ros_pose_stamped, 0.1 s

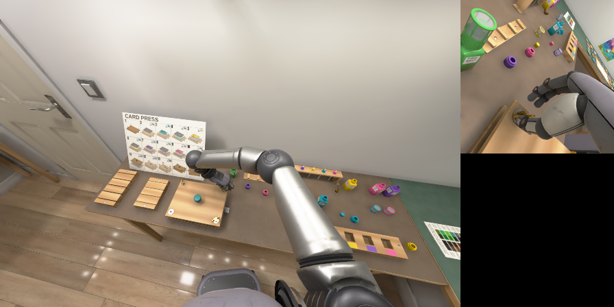R 471 -8 883, 0 -1 -100, -32 -95 1, 25, tips 16 20 104, 20 57 105, 5 59 105, -8 34 55. Base. Head -5 49. Camera 129 -7 1492, 66 -6 -75, -9 -100 0
pose: {position: {x: 0.4709, y: -0.0081, z: 0.8829}, orientation: {x: 0.987, y: -0.163, z: 0.000, w: 0.003}}
gripper: {position: 0.0253}
thumb: {thumb_x: 0.0157, thumb_y: 0.0203, thumb_z: 0.1044}
index: {index_x: 0.0198, index_y: 0.0575, index_z: 0.1055}
middle: {middle_x: 0.0047, middle_y: 0.0589, middle_z: 0.1049}
ring: {ring_x: -0.0083, ring_y: 0.0336, ring_z: 0.0555}
base: {forward: 0.0000, left: 0.0000, turn_left: 0.000}
head: {pan: -0.088, tilt: 0.850}

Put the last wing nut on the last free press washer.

pose: {position: {x: 0.4681, y: -0.0613, z: 0.8977}, orientation: {x: 0.993, y: -0.120, z: 0.004, w: 0.003}}
gripper: {position: 0.0252}
thumb: {thumb_x: 0.0131, thumb_y: 0.0203, thumb_z: 0.1043}
index: {index_x: 0.0198, index_y: 0.0579, index_z: 0.1055}
middle: {middle_x: 0.0051, middle_y: 0.0585, middle_z: 0.1051}
ring: {ring_x: -0.0084, ring_y: 0.0336, ring_z: 0.0552}
base: {forward: 0.0000, left: -0.0001, turn_left: 0.000}
